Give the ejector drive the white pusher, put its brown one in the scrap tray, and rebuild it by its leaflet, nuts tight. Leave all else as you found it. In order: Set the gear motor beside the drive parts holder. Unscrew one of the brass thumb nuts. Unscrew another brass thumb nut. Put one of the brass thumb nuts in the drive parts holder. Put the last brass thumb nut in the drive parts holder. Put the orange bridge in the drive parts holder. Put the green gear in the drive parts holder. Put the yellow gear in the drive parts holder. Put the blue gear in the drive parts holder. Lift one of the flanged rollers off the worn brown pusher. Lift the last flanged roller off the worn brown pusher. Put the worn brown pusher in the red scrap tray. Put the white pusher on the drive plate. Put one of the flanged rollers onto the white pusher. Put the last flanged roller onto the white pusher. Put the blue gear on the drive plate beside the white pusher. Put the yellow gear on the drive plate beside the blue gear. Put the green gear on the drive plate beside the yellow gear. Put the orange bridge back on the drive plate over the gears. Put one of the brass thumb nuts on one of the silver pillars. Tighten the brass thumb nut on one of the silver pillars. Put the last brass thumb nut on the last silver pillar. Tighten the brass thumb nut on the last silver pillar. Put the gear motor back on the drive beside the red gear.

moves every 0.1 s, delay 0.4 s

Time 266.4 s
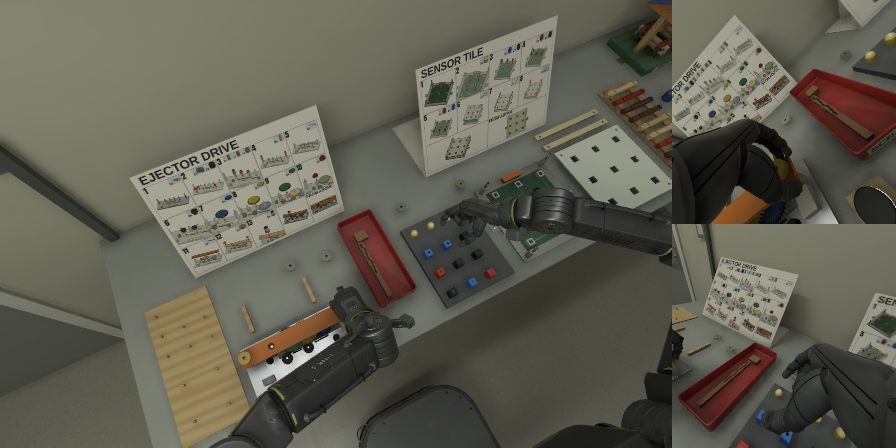C566 R565696332459587471441500581032t513509605i512570605m505536562r492534556l482533550e667659300 L509716298500600500545500411030t512482604i520441605m506438605r492466555l482468550e468648226

L500500470t492492499m500499500e493498481
L518500479
L525499494t500499500
L527499506
L528499508i501506499
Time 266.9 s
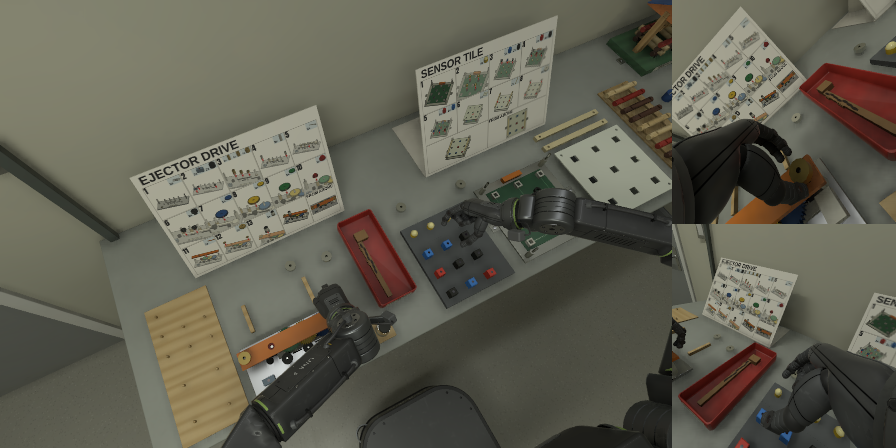C566 R565696332459586471441500581032t513509605i512570605m505536562r492534556l482533550e667659300 L500716295500600500545500411034t514486605i520439605m505439605r492466555l482468550e464649218

L514499508i501510499
L496500507i500509499m501507499
L486500505i500503500m501510499
Li500499501m501509499
Lm500507499
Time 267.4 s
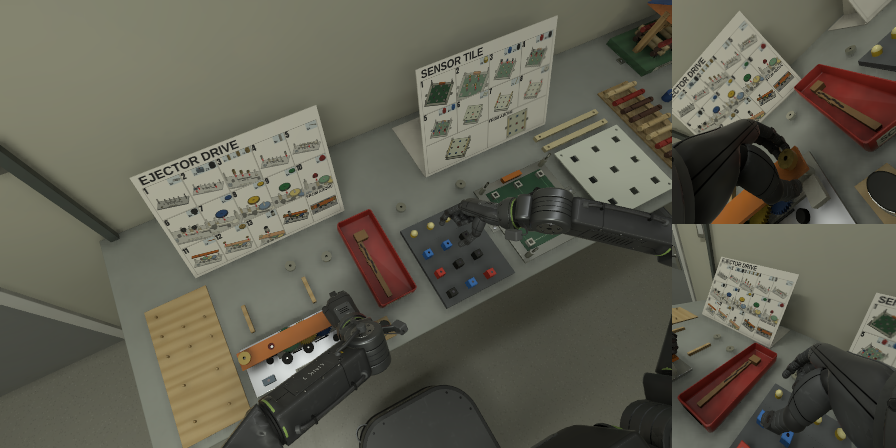C566 R564696333460587470441500581032t513509605i512570605m505536562r492534556l482533550e667659300 L507716293500600500546500411037t512482604i520433605m504433606r492466555l482468550e465648221

Lm500502499
Lm500498500
L500499499
L505499501
L514499507e509496516
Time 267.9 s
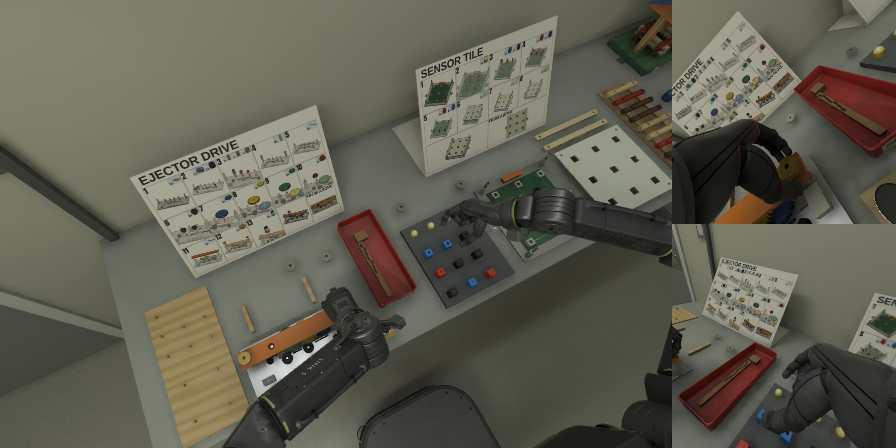C566 R564696332459587471441500581032t513509605i512570605m505536562r492534556l482533550e667659300 L505716295500600500545500411030t512482605i520439606m506441605r492466555l482468550e465649221

L517500513
L510500519
L497500515
L484499501
L475499489
